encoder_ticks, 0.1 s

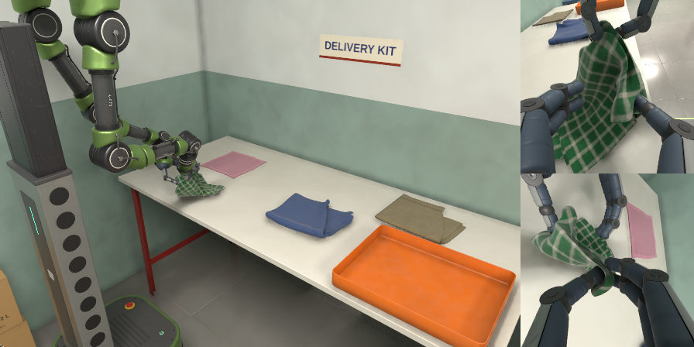R joints -4 -13 99 21 -84 -17, 455 -93 955, 61 47 -63, 72 0 70, 0, tips 0 -11 145, 12 5 145, -12 4 146. L joints -5 15 44 47 -98 -36, 450 -16 908, 12 -88 -46, -97 -1 -24, 59, tips 0 39 145, 12 -38 147, -12 -38 147. Torso joints 842. Base. Camera -529 -1392 1704, 67 61 -43, 67 -75 -2
1998,1896,3172,2288,1095,1855,0,0,-11,145,12,5,145,-12,4,146,1986,2224,2551,2585,929,1641,59,0,39,145,12,-38,147,-12,-38,147,842,0,0,2048

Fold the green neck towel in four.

1998,1896,3173,2288,1094,1855,0,0,15,130,12,-11,136,-12,-16,136,1986,2221,2553,2586,929,1642,50,0,34,145,12,-33,147,-12,-33,147,842,0,0,2048
